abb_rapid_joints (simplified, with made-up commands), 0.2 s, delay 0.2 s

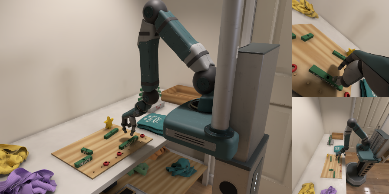R joints -3 38 145 -40 8, 432 41 813, 1 8 -100, 100 -5 0, 14, tips 15 26 124, 16 67 125, 6 43 74. Torso joints 647. Base. Camera -283 837 1371, 57 -75 -33, -80 -61 0
MoveAbsJ [-3.2,38.0,145.1,-40.5,7.5], v10, fine, tool0;
g_MoveTo 13.8;
Set_thumb [15.5,26.5,124.2];
Set_index [15.7,67.1,125.1];
Set_middle [5.8,43.4,74.5];
Set_torso [647.0];
Set_base [0.0,0.0,0.0];

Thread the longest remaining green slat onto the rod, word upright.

MoveAbsJ [-7.9,40.1,145.8,-43.1,7.7], v100, fine, tool0;
g_MoveTo 14.1;
Set_thumb [15.5,25.9,124.4];
Set_index [15.4,66.8,125.2];
Set_middle [5.7,43.5,74.7];
